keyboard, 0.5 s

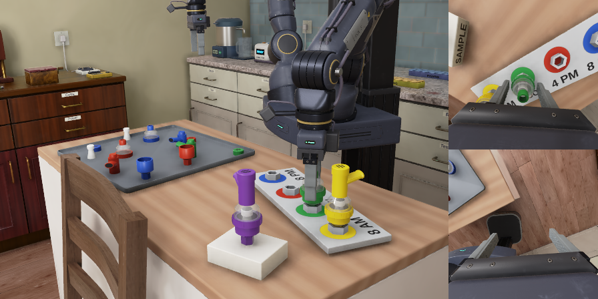R -99 184 1757, 0 100 0, -25 0 97, 110. L 159 357 875, 0 100 0, 29 0 96, 59. Base. Camera 421, -1 30 95, 100 3 0

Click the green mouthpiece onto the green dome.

L> a2 r30 w1
